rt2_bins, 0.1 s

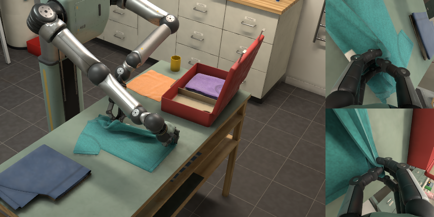R 709 -114 30, -2 64 -77, -1 77 64, 0, tips 0 -2 141, 23 0 143, 0 14 149, -23 -4 141. L 439 -189 42, 31 -63 -71, -46 -76 46, 0, tips 0 1 141, 23 1 143, 0 -15 149, -23 4 141. Base. Camera 1445 -1323 1190, -45 68 -58, 82 57 5

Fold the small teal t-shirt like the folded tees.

0 128 129 128 128 128 128 254 128 128 128 128 128 128 128 128 128 128 128 128 128 129 128 128 128 128 254 128 128 128 128 128 128 128 128 128 128 128 128 128 128 128
